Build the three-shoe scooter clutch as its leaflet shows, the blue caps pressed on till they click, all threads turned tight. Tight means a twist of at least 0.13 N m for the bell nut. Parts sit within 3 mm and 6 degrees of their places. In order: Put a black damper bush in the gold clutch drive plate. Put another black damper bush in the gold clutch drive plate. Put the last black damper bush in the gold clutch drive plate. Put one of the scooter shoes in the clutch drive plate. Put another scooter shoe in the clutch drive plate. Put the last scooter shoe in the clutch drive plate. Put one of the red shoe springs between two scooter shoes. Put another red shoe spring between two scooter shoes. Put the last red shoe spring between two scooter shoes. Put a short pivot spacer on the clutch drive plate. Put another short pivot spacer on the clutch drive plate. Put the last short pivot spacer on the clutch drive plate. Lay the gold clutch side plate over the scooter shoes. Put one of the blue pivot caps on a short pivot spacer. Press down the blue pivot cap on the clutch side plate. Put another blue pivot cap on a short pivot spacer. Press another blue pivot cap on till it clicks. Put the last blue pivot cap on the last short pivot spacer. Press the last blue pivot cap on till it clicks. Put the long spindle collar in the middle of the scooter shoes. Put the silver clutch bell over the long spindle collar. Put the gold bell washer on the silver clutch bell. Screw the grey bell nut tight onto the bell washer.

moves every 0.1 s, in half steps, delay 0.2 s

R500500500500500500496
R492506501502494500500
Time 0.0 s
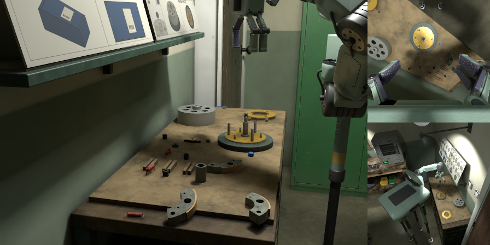C515 R540522517500600500530500405120e593505459

R480516503504486500486
R468526506506474502500
R461536507510460503484
R457542507514450505500e497518488
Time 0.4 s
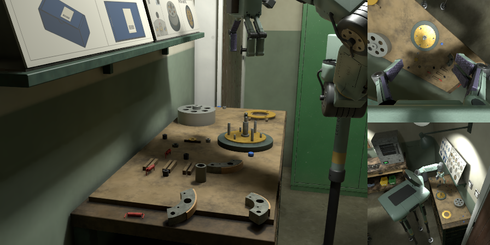C515 R536525518499600502539502408106e593505459

R457544507516444505482e483538479
R453546507516442503500e479540478
R453550509516444503485e477544478
R451556509518444501500e485538481
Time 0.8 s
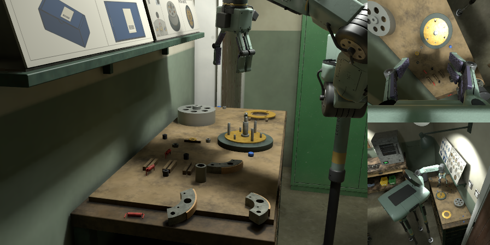C515 R527535520495599511571512431085e591511456

R447564508520444499482e479548480
R445568508518444497500e477550482
R443570510520444497485
R443570510520444495500
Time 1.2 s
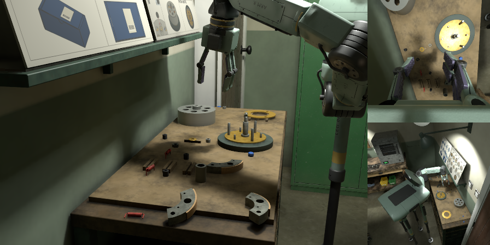C515 R517548522489597521592518466064e586520452

R445570510520446495481
R445570510523446494500
R445572510525444492486
R447570510525446492500
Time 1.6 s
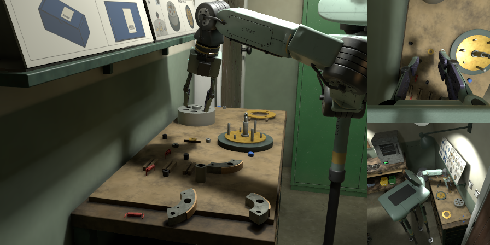C515 R505562524483594530599515507041e584526451

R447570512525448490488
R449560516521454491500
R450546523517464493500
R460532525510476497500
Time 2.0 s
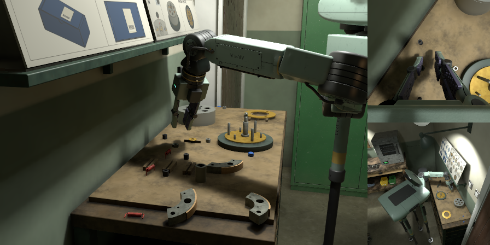C515 R494577527478590538590504544026e580532450

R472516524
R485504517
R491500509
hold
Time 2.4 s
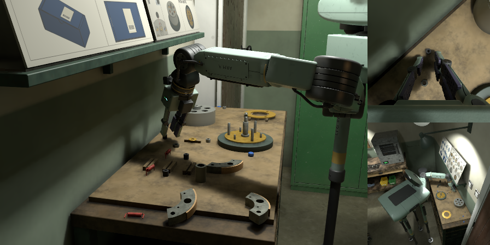C515 R488581532475589539585500553026e574532452

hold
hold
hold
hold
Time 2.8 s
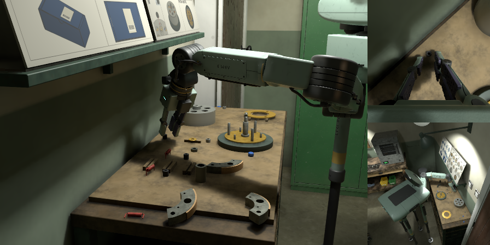C515 R487581532475588539585500553026e574532453

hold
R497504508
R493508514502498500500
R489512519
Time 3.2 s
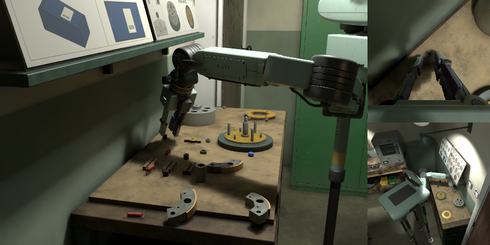C515 R487581533475588539585500553026e573532453

R487512519500500500500
R489510517
R493506512
hold
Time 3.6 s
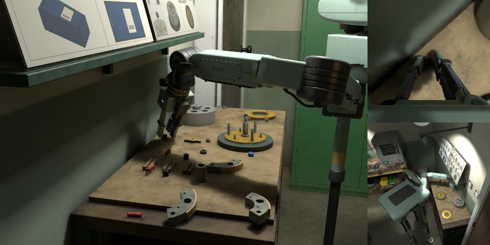C515 R485584536475588540585500553026e570533455

hold
R500500500500500500481
hold
hold
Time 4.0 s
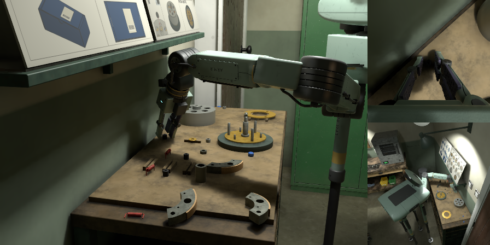C515 R484584537475588540585500553025e569533455

hold
hold
hold
hold
